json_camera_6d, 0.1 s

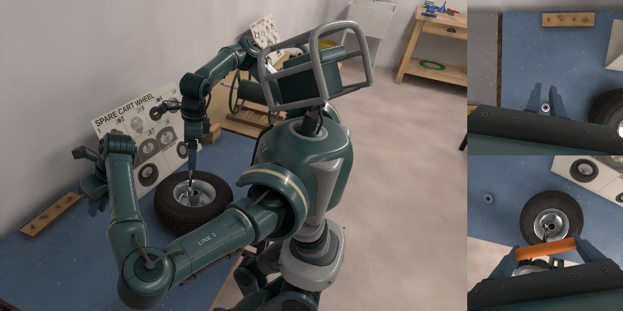R -120 -4 1034, -10 82 56, -11 -57 81, 100. L -341 133 906, -42 72 55, 52 -31 79, 17. Base. Camera 844, 10 -82 -56
{"right": {"position": [-0.120, -0.004, 1.034], "rotation": [-0.989, -0.019, -0.150, -0.112, -0.572, 0.813], "gripper": 0.100}, "left": {"position": [-0.341, 0.133, 0.906], "rotation": [-0.743, -0.622, 0.248, 0.523, -0.307, 0.795], "gripper": 0.017}, "base": [0.000, 0.000, 0.000]}

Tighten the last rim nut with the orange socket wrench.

{"right": {"position": [-0.116, -0.009, 1.039], "rotation": [-0.857, 0.214, -0.468, -0.504, -0.529, 0.682], "gripper": 0.090}, "left": {"position": [-0.341, 0.133, 0.906], "rotation": [-0.743, -0.622, 0.248, 0.523, -0.307, 0.795], "gripper": 0.017}, "base": [0.000, 0.000, 0.000]}
